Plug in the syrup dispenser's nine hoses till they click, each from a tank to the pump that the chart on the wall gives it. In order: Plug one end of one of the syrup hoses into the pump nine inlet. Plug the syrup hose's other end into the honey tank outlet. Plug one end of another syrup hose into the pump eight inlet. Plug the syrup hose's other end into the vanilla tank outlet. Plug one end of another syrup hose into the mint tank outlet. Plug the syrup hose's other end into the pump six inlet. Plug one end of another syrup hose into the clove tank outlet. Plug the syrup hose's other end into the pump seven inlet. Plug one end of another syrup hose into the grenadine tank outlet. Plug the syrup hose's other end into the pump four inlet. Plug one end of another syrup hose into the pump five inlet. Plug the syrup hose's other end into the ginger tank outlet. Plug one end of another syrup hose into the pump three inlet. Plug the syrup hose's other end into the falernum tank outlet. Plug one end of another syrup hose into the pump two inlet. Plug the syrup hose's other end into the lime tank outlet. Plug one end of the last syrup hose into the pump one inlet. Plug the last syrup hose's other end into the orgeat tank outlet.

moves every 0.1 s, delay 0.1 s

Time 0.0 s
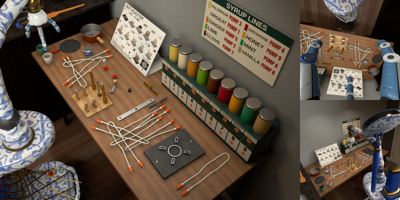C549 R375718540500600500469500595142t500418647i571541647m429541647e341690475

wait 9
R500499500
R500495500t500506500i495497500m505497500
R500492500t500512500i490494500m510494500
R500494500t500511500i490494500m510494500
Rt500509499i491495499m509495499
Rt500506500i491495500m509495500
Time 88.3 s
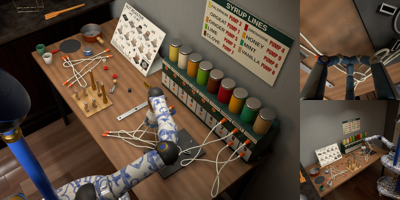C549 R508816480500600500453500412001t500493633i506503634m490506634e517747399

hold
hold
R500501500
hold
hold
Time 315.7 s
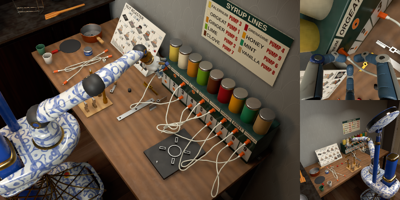C549 R517787556545583534434556450021t500482633i516509633m484510633e442726469

R489483497500502502500t500494500i505503500m495502500
R483485500500504504500
R473490506500507508500m497502500
R463494513500510511500e493492510
R455497518500511511500
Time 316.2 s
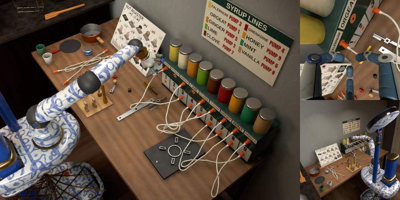C549 R508780556542585531427552455031t500477633i520512633m480511633e438721469

R452500519499511510500
R450501519499510510500
R449503520499510509500
R450504519498509508500
R449505519498508508500
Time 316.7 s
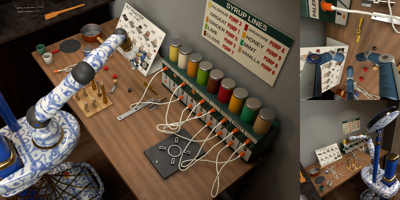C549 R482780566531592523412537471032t500476633i521512633m479512633e431714477

R449506519499508508500
R449507518499508507500
R449508517498508507500
R450509516498508507500
R450510516498508506500
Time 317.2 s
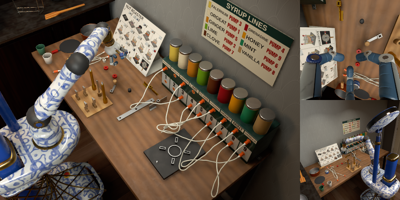C549 R453784576522596516404524485032t500476633i521512633m479512633e425711487

R449510515498508506500
R448511515498508506500
R449512514498508506500
R449513513498508506500
R450513512498507506500e492508522
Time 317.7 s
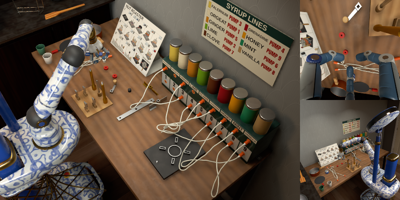C549 R424791584513599509401513500032t500476633i521512633m479512633e418711498

R450513511497507506500e492510523
R449514511497508505500e489509524
R448515510497509505500
R449516508497508505500
R449517507498506504500
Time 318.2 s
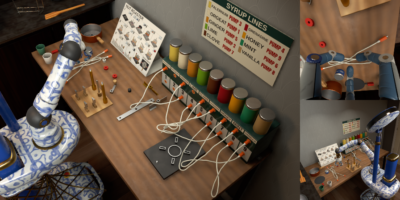C549 R392799590503600502402503517032t500476633i521512633m479512633e410717514

R449517507499504503500
R450517506
R451519504
R452520503
R455521502
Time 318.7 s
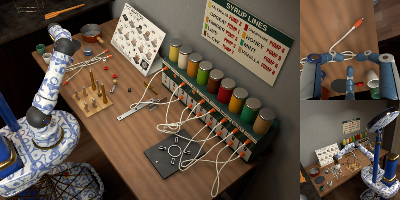C549 R367809593500600500402501522032t500476633i521512633m479512633e401721524

R466519501
R479516499
R490509499
hold
R500500500
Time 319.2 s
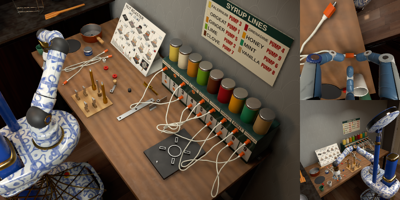C549 R351818593500600500402500522032t500476633i521512633m479512633e393725530

hold
hold
hold
R501508501
R502516502
R502518502
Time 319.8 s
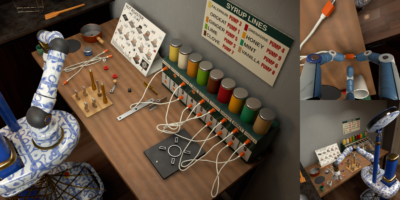C549 R351821593500600500402500522032t500476633i521512633m479512633e394726531

R501517501500501500500
R500516500
R501513500
R501507499
R500502500
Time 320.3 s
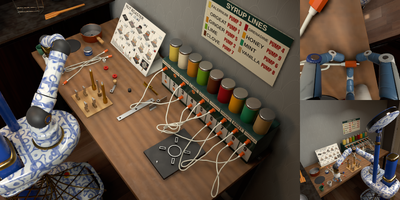C549 R352829594500600500403500523032t500476633i521512633m479512632e393731534

R500501500
Rt500504500i498498500m502499500
Rt500506500i496497500m504498500
hold
Rt500504500i496498500m504498500
Rt500503500i496498500m504498500
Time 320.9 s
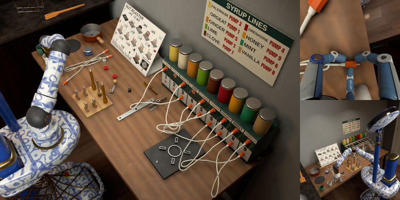C549 R352829594500600500403500523023t500482632i517510632m483510632e393731534

Rt500503500i500501500m499500500
Rt500499499i498499499m502499499
Rt500501498i496498497m504497497
R500500500
R500495500t500502499i496498498m505497498
